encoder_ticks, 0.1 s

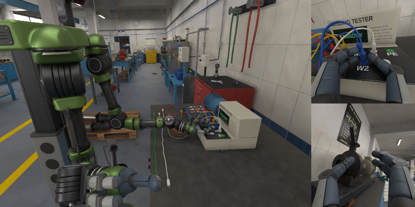R joints 70 -8 136 79 -49 0, 339 -611 1340, 43 -69 58, -90 -35 26, 40, tips 0 -29 145, 12 28 147, -12 28 146. L joints -13 6 92 -134 25 -144, 721 88 1037, 99 15 -4, 13 -97 -22, 22, tips 0 20 144, 12 -20 146, -12 -19 146. Torso joints 682. Base. Camera 364 -784 1531, 4 94 -35, 100 -5 -3
2839,1955,3598,2943,1485,2047,40,0,-29,145,12,28,147,-12,28,146,1896,2115,3092,520,2332,409,22,0,20,144,12,-20,146,-12,-19,146,682,0,0,2048

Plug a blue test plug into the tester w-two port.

2839,1955,3598,2943,1485,2047,41,0,-29,145,12,29,147,-12,28,146,1896,2115,3092,520,2331,409,42,0,31,145,12,-29,147,-12,-30,146,682,0,0,2048
